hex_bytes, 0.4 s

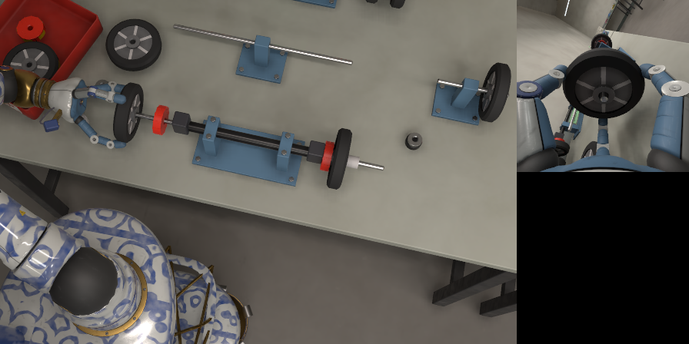R -265 1207 512, 97 3 -22, -2 100 1, 110, tips 0 -62 147, 56 32 147, -55 32 147. Base. Camera 1293, 0 95 30, 100 0 0

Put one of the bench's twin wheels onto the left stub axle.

8017F4A5A800800800539800800800800800800800800800800800800
